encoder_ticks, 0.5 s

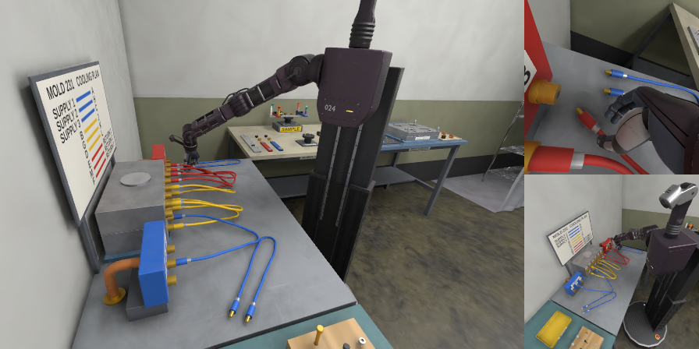R joints -6 61 -7 36 -120 56 -64, 187 -673 38, 37 3 -93, -82 -46 -34, 26, tips 13 20 104, 20 58 105, 5 58 105, -8 33 55, -18 33 50. Torso joints 841. Base. Camera 909 234 572, -76 -49 -44, -57 82 7
1975,2737,1973,2461,677,2687,1316,26,13,20,104,20,58,105,5,58,105,-8,33,55,-18,33,50,841,0,0,2048

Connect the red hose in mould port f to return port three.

2162,2678,1915,2260,628,2647,1215,25,12,20,104,21,59,106,5,58,105,-8,33,55,-18,33,50,841,0,0,2048
